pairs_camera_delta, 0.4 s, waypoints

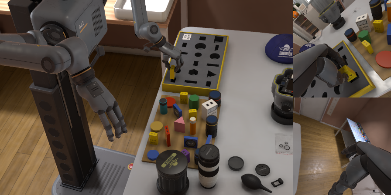R -109 64 1280, 7 72 69, 64 50 -59, 96, tips 17 -13 122, 29 106 123, 6 107 125, -18 107 121. L 125 -141 2163, 7 73 69, -97 -13 23, 15, tips 16 -31 123, 25 -62 125, 6 -62 124, -14 -43 56. Base. Camera 1517, -7 -72 -69

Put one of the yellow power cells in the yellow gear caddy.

R: position x=+0 y=+0 z=+0 | L: position x=+3 y=+14 z=+13 rotation rx=-0.8 ry=+0.8 rz=-1.2 grip=-14 thumb thumb_x=+2 thumb_y=-14 thumb_z=-5 index index_x=-1 index_y=+8 index_z=-3 middle middle_x=+0 middle_y=+7 middle_z=-3 ring ring_x=+0 ring_y=+0 ring_z=+0 | base forward=+0 left=+0 turn_left=+0.0
